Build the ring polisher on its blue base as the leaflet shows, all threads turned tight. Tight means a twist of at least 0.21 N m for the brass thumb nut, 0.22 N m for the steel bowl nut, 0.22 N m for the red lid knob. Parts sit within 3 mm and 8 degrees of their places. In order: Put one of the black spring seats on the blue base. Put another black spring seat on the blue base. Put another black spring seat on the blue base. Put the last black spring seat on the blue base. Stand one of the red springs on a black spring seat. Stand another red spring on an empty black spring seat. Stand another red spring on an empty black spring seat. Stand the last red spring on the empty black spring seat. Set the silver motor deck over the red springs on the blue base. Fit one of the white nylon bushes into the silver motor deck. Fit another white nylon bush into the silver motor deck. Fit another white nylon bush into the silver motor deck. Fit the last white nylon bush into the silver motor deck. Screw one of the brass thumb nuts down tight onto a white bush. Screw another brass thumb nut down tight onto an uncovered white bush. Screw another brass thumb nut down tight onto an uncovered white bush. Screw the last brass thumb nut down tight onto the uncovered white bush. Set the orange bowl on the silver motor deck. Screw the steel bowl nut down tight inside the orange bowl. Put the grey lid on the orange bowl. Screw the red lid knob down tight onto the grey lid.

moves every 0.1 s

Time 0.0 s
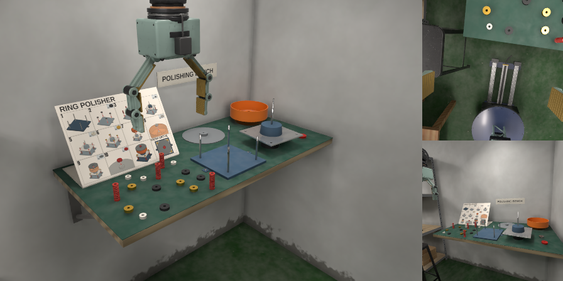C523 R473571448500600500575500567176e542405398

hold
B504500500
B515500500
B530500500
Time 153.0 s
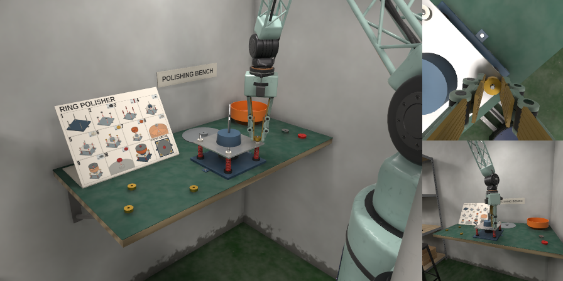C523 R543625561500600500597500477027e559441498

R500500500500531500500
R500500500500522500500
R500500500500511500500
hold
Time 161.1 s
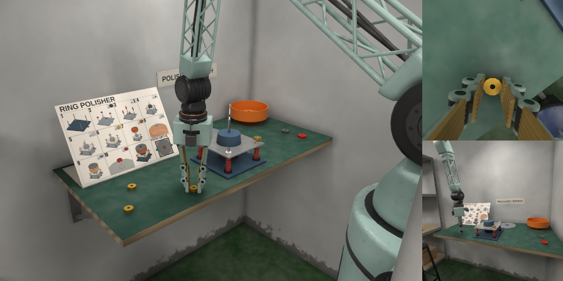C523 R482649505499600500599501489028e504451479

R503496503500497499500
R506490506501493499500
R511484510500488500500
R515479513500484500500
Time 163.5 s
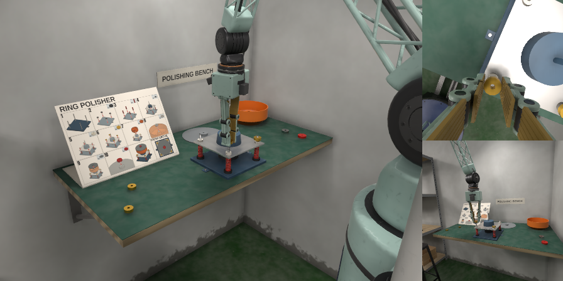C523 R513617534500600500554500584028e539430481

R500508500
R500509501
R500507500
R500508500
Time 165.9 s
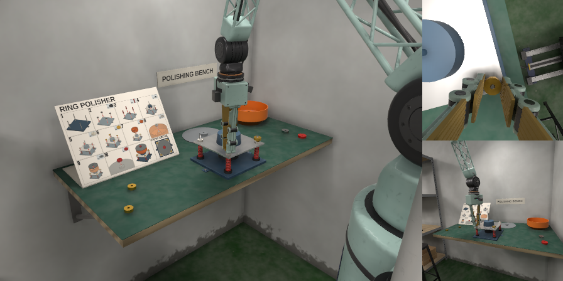C523 R513624534500600500524500403028e537435485

R500501500500540500500
R500501500500540500500
R500501500500540500500
R500501500500540500500
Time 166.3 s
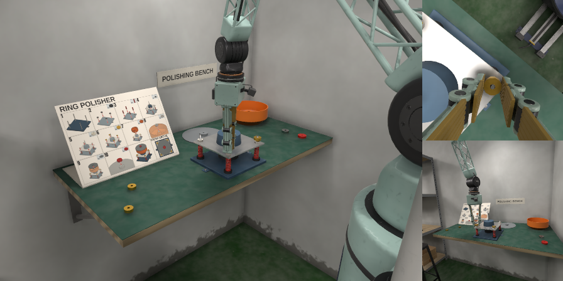C523 R513624534500600500463500407028e537435485

R500501500500539500511
R500501500500533500500
R500500500500523500500
R499499500500505500500
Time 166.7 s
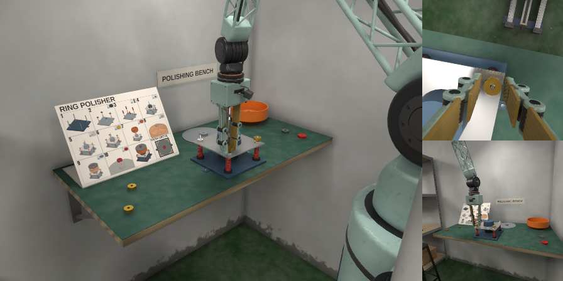C523 R513625534500600500428500430040e537435485

R500498500500488500500
R500499500500473500500
R500499500500463500500
R500500500500460500500
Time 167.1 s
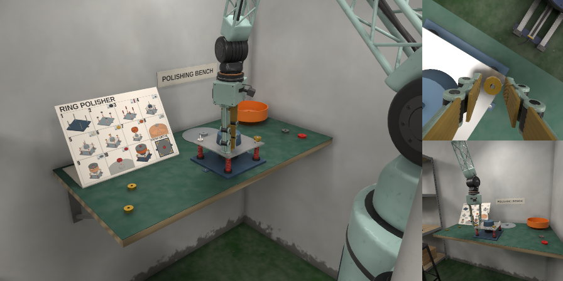C523 R513624534500600500465500406040e537435485

R500500500500460500500
R500500500500460500500
R500500500500460500500
R500500500500460500500
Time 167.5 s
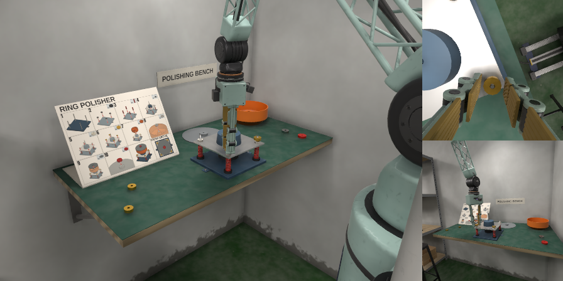C523 R513624534500600500526500403040e536435485

R500500500500461500500
R500500500500461500500
R500500500500460500500
R500500500500460500500
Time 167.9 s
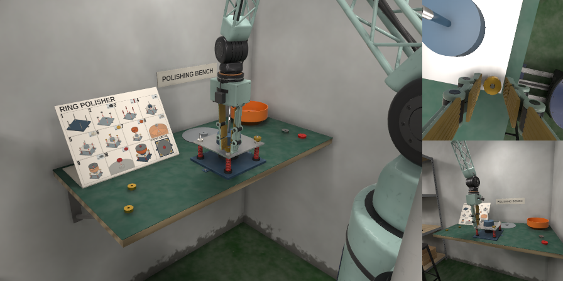C523 R513624534500600500577500436040e536435485

R500500500500460500500
R500500500500460500500
R500500500500460500500
R500500500500461500500
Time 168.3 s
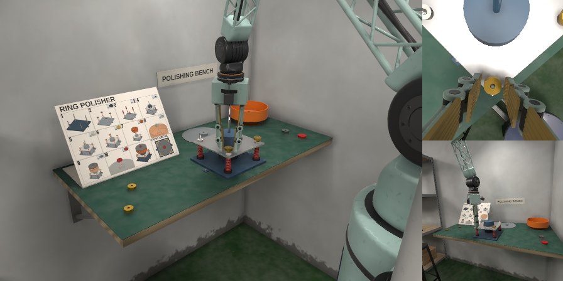C523 R513624534500600501600500492040e537435485

R500500500500461500500
R500500500500460500500
R500500500500460500500
R500500500500461500500
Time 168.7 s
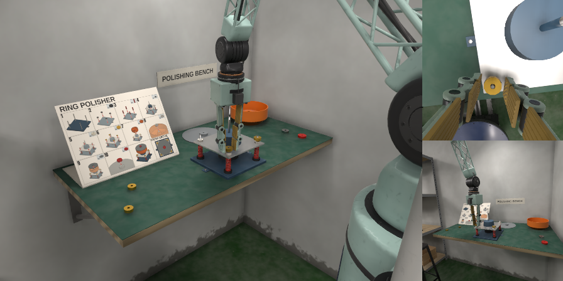C523 R513624534500600500586500551040e537435485

R500500500500461500500
R500500500500460500500
R500500500500460500500
R500500500500460500500
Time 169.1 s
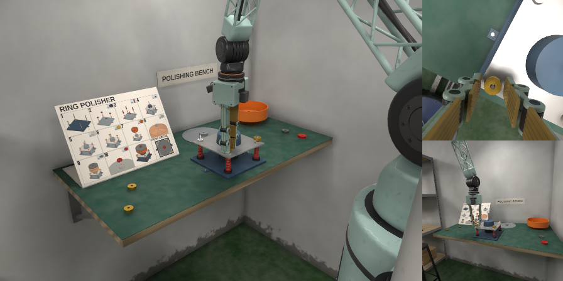C523 R513624534499600500541500591040e537435485

R500500500500460500500
R500500500500461500500
R500500500500461500500
R500500500500460500500
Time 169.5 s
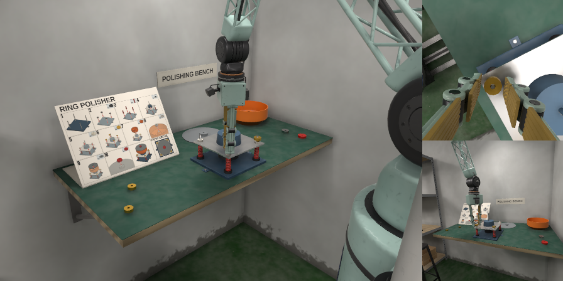C523 R513624534499600500481500598040e537435485

R500500501500460500500
R500500501500461500500
R500500500500460500500
R500500499501460500500
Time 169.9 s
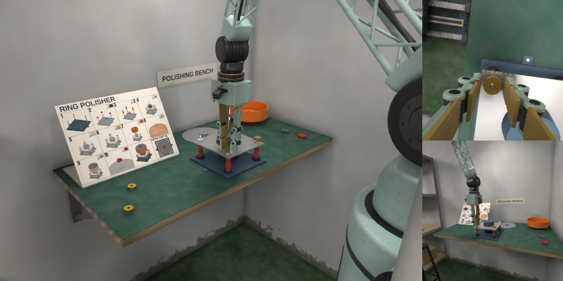C523 R513624534500600500428500569040e537435485

R500500500501461500500
R500500500500461500500
R500500500500460500500
R500500500500461500500
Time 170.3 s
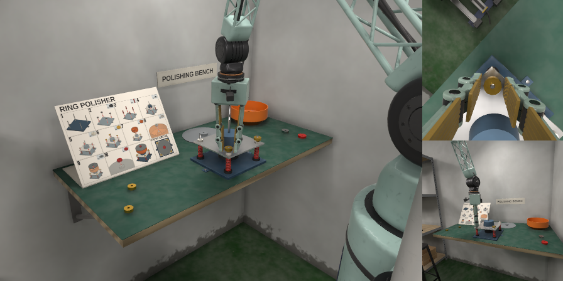C523 R513624534500600500401500515040e537435485

R500500500500468500500
R500500500500476500500
R500500500500487500500
hold
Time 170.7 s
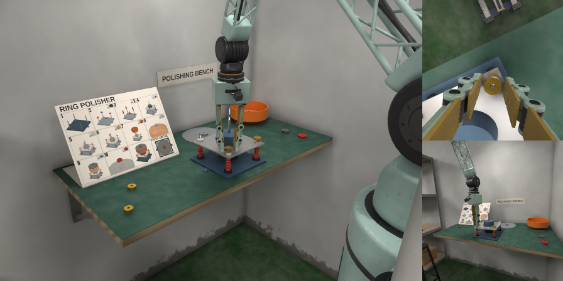C523 R513624534500600500401500485040e537435485

hold
R500500500500500500481
hold
hold
hold
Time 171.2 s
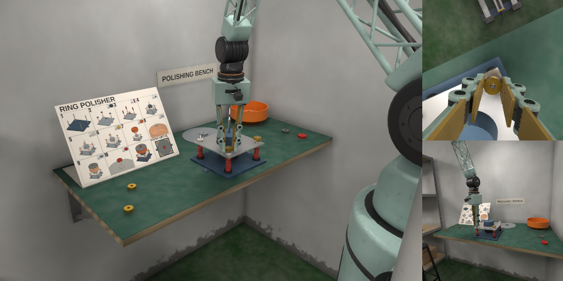C523 R513624534500600500401500485029e537435485

hold
hold
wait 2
R500500500500508500500
R500500500500518500500
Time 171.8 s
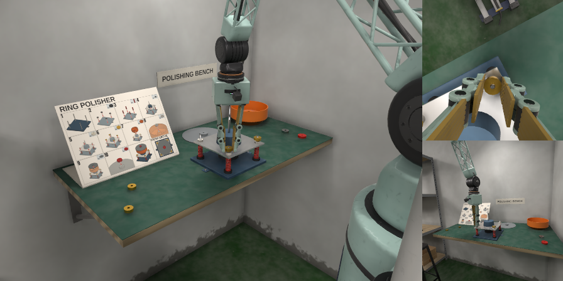C523 R513624534500600500400500493028e537435485

R500500500500528500500
R500500500500536500500
R500500500500539500500
R500500500500539500500
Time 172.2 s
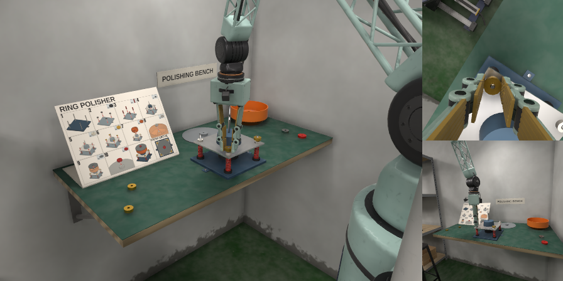C523 R513624534500600500411500546028e537435485

R500500500500540500500
R500500500500540500500
R500500500500539500500
R500500500500539500500
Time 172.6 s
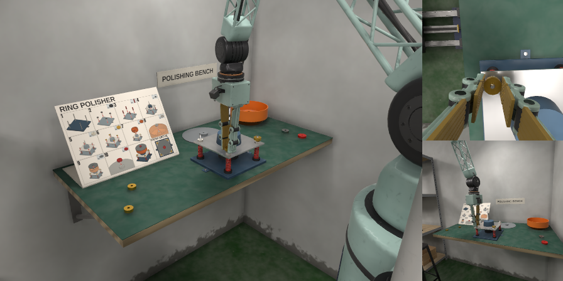C523 R513624534500600500454500589028e537435485

R500500500500540500500
R500500500500540500500
R500500500500540500500
R500500500500540500500
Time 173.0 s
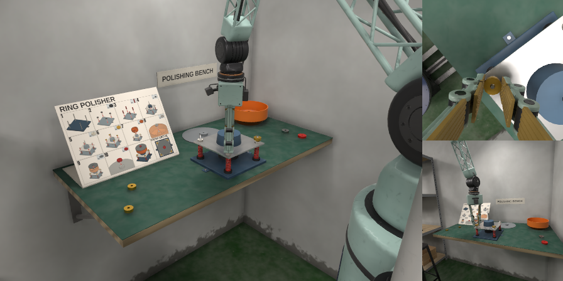C523 R513624534500600500514500599028e537435485

R500500500500540500500
R500500500500539500500
R500500500500539500500
R500500500500540500500
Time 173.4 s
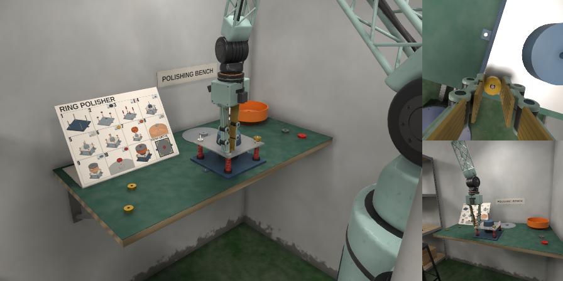C523 R513624534500600500568500573028e537435485

R500500500500540500500
R500500500500540500500
R500500500500540500500
R500500500500540500500
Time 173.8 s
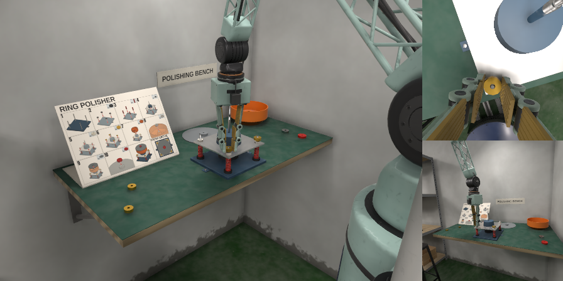C523 R513624534500600500598500520028e537435485

R500500500500539500500
R500500500500540500500
R500500500500540500500
R500500500500539500500
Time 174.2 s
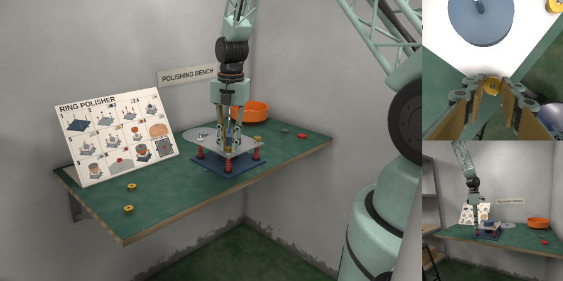C523 R513624534500600500592500460028e537435485

R500500500500540500500
R500500500500540500500
R500500500500540500500
R500500500500540500500
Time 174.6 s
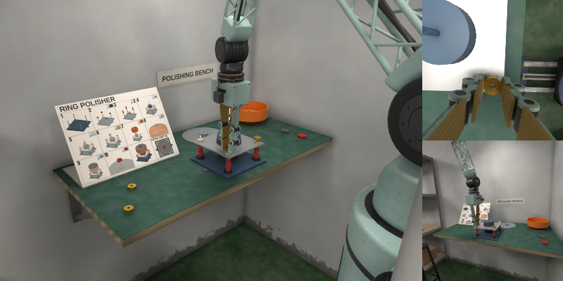C523 R513624534500600500551500414028e537435485

R500500500500539500500
R500500500500539500500
R500500500500540500500
R500500500500540500500
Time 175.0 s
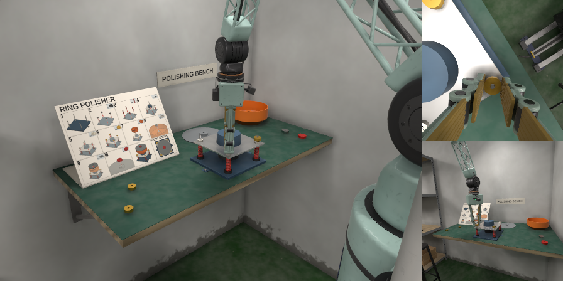C523 R513624534500600500493500400028e537435485

R500500500500540500500
R500500500500539500500
R500500500500538500511
R500500500500533500500
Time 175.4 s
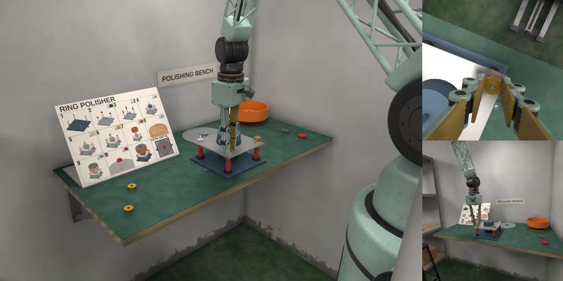C523 R513624534500600500438500421028e537435485

R500500500500523500500
R500500500500505500500
R500499500500488500500
R500500500500473500500
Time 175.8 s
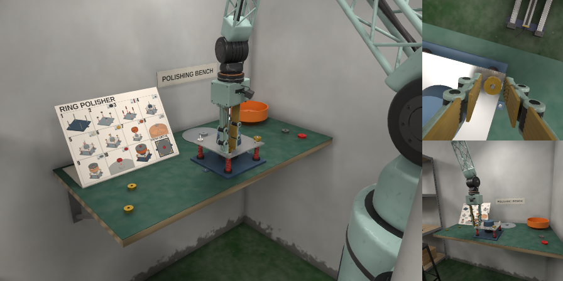C523 R513624534500600500439500421039e537435485

R500500500500463500500
R500500500500460500500
R500500500500460500500
R500500500500461500500
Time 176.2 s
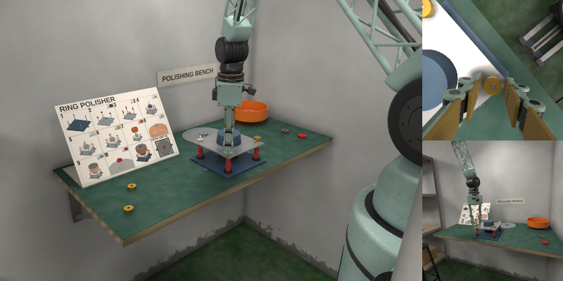C523 R513624534500600500495500400039e537435485

R500500500500461500500
R500500500500460500500
R500500500500460500500
R500500500500460500500
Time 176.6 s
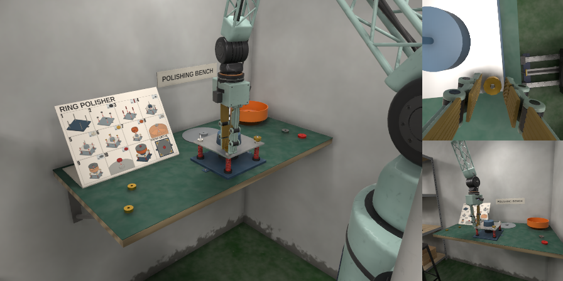C523 R513624534500600500554500416039e537435485

R500500500500460500500
R500500500500460500500
R500500500500461500500
R500500500500461500500
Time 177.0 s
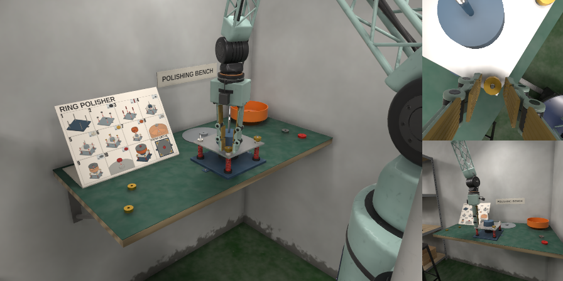C523 R513624534500600500592500462039e537435485

R500500500500460500500
R500500500500460500500
R500500500500461500500
R500500500500460500500
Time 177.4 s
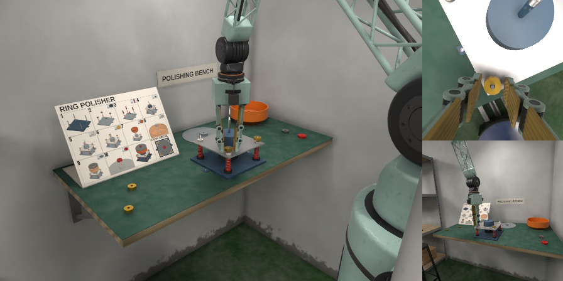C523 R513624534500600500597500522039e537435485

R500500500500460500500
R500500500500461500500
R500500500500461500500
R500500500500460500500
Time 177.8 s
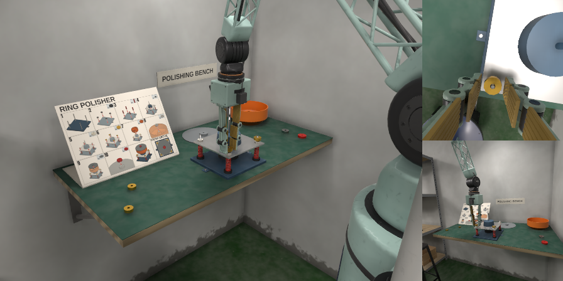C523 R513624534500600500567500574039e537435485

R500500500500460500500
R500500500501461500500
R500500500501461500500
R500500500500460500500
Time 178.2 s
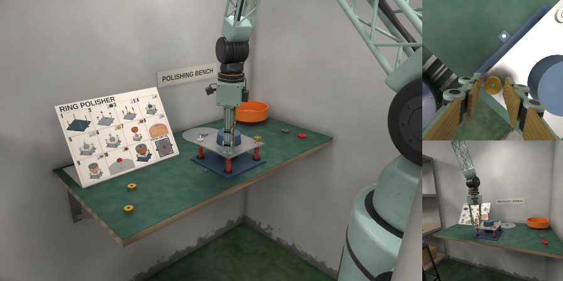C523 R513624534500600500512500599039e537435485

R500500500500460500500
R500500500500460500500
R500499500500460500500
R500500500500461500500
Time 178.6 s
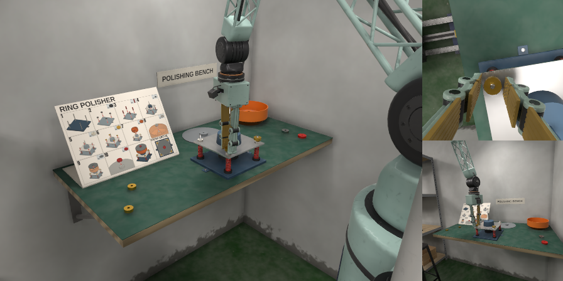C523 R513624534500600500452500588039e537435485

R500500500500461500500
R500500500500460500500
R500500500500460500500
R500500500500461500500
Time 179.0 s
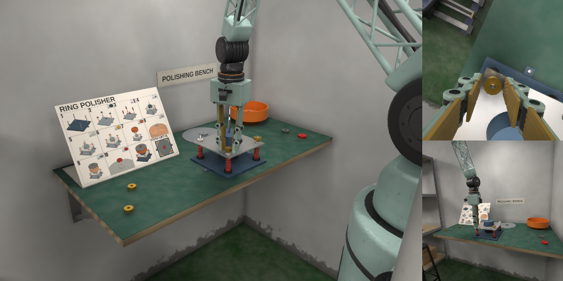C523 R513624534500600500410500544039e537435485

R500500500500461500500
R500500500500461500500
R500500500500467500500
R500500500500476500500
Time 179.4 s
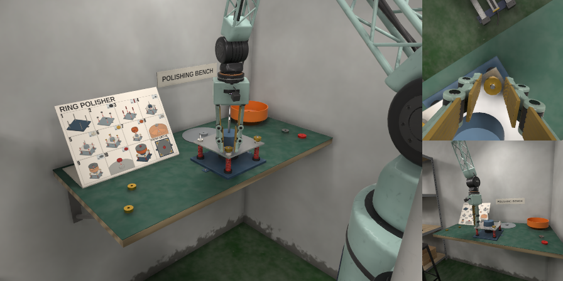C523 R513624534500600500400500492039e537435485

R500500500500487500500
hold
hold
R500500500500501500482
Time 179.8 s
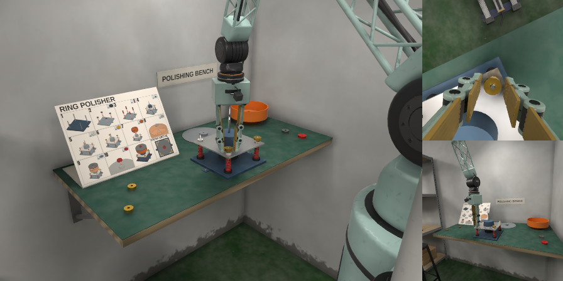C523 R513624534500600500401500485039e537435485

hold
hold
hold
hold
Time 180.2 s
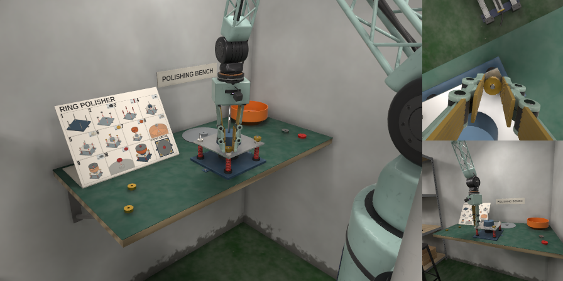C523 R513624534500600500401500485029e537435485

hold
R500500501500500500491
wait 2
R500500500500508500500
R500500500500517500500
R500500500500527500500
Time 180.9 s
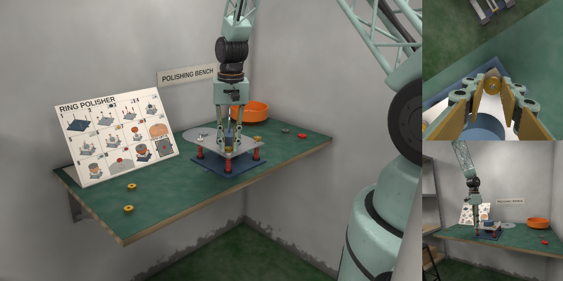C523 R513624534500600499400500503029e537435485

R500500501500536500500
R500500501500539500500
R500500500500540500500
R500500500500540500500
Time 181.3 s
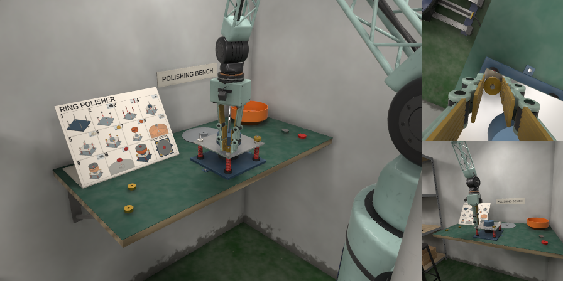C523 R513624534500600500420500560029e537435485

R500500500500539500500
R500500500500540500500
R500500500500540500500
R501500500500539500500
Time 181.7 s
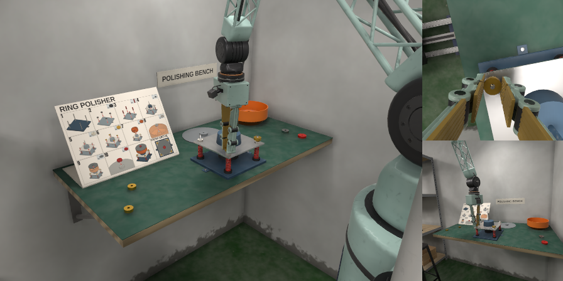C523 R513624534499600500468500595029e537435485

R501500500500540500500
R500500500500540500500
R500500500500539500500
R500500500500540500500
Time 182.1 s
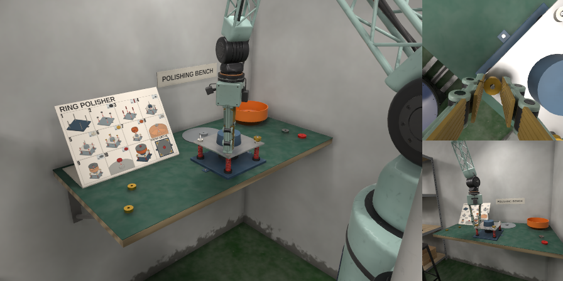C523 R513624534499600500529500596029e537435485

R501500500500540499500
R501500500500540499500
R500500500500540500500
R500500500500539500500
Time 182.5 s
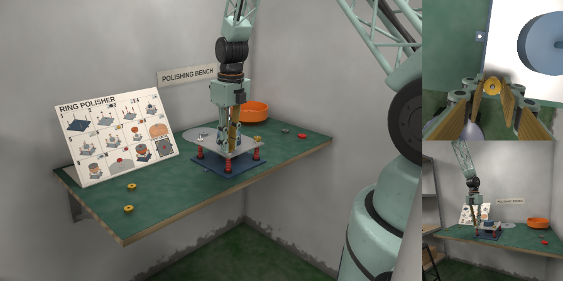C523 R513624534500600500579500561029e537435485

R500500500500540500500
R501500500500540500500
R500500500500540500500
R500500500500540500500
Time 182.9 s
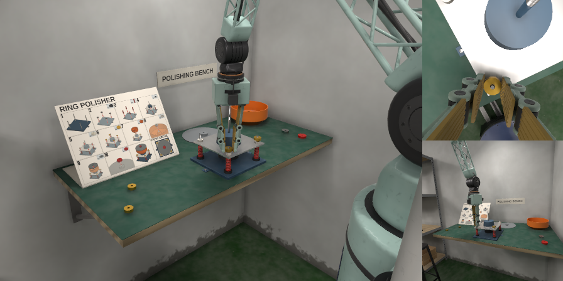C523 R513625534500600500600500504029e537435485

R500500500500539500500
R500500500500539500500
R500500500500540500500
R500500500500540500500
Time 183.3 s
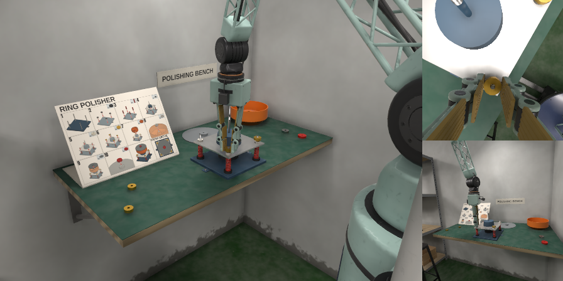C523 R513625534500600500584500446029e537435485

R500500500500539500500
R500500500500539500500
R500500500500540500500
R500500500500540500500
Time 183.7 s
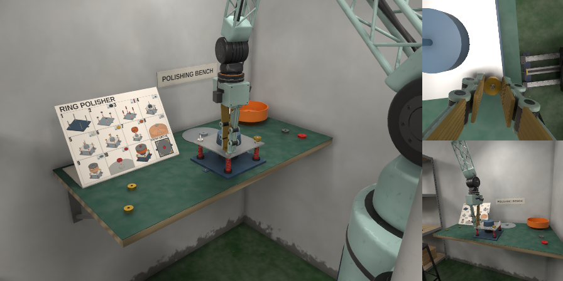C523 R514625534500600500538500408029e537435485

R500500500500540500500
R500500500500540500500
R500500500500540500500
R500500500500540500500
